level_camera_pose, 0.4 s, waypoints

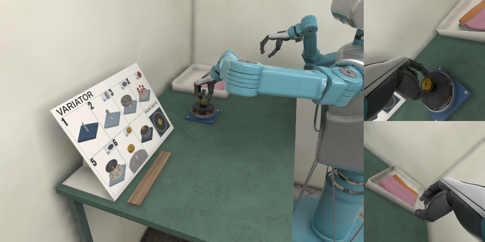R 429 361 1303, -29 94 19, -79 -35 51, 24, tips 15 27 124, 21 66 125, 4 66 125. L 92 487 1014, -1 100 0, 88 0 -48, 8, tips 2 -30 124, 29 -61 125, 6 -44 69. Base. Camera 565, 0 50 86, 100 0 0
R607590576471594519421465551024t500500500i500500500m500500500 L523622503499600500588500452008t500500500i500500500m500500500 B500500500

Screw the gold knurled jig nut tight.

R607590576471594519421466551025m500499500 L523621503500600500588500452009t495501500i504498500m500500499
